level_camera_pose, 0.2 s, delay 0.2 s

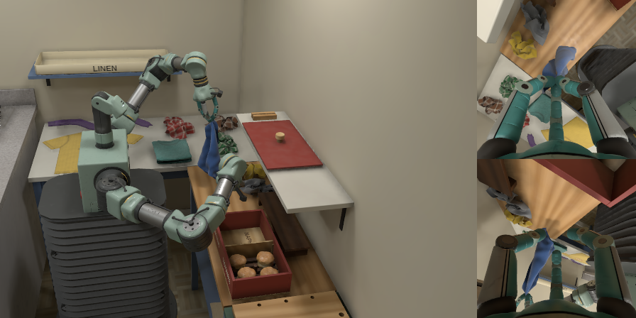R -5 979 1527, -8 77 63, -99 1 -13, 40, tips 0 -28 146, 25 14 147, -24 14 146. L -86 803 1786, 24 97 -3, -13 0 -99, 0, tips 0 5 147, 6 -7 146, -4 -3 145. Base. Camera 1156, 2 49 87, 100 -4 0
R499745632492577563401501487040t500500500i500500500m500500500 L479701697524597497487500401000t500500500i500500500m500500500 B500500500

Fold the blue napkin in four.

R499744632491577564401500487041i501501500 L478699696524597497487500401012t500482489i481514486m518511487
